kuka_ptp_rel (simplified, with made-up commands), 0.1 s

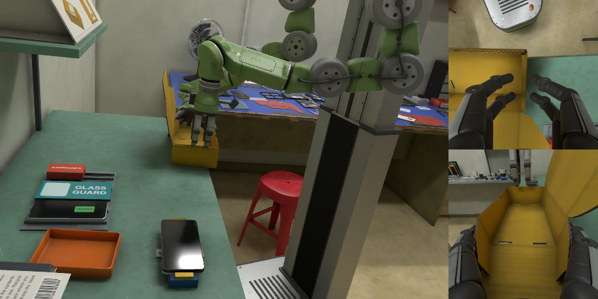R joints 50 -14 66 9 111 -141 14, 379 -248 869, 26 92 -30, 96 -27 0, 126, tips 18 -78 145, 18 75 146, -18 75 145, -18 -76 145. L joints -34 -21 85 35 40 -119 -36, 438 -38 927, 5 -2 -100, 33 94 0, 28, tips 18 20 147, 18 -24 146, -18 -21 147, -18 20 146. Torso joints 776. Base. Camera 869 925 1336, -44 -82 -38, -90 42 13

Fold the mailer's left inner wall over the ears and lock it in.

L: PTP_REL {A1 0.29, A2 0.69, A3 -0.29, A4 -0.67, A5 0.47, A6 -0.25, A7 -0.11}
L: GRIP(20.5)
L: SET_thumb({thumb_x 0.0, thumb_y -1.6, thumb_z 0.0})
L: SET_index({index_x 0.0, index_y 1.2, index_z 0.0})
L: SET_middle({middle_x 0.0, middle_y 1.4, middle_z 0.0})
L: SET_ring({ring_x 0.0, ring_y -1.5, ring_z 0.0})
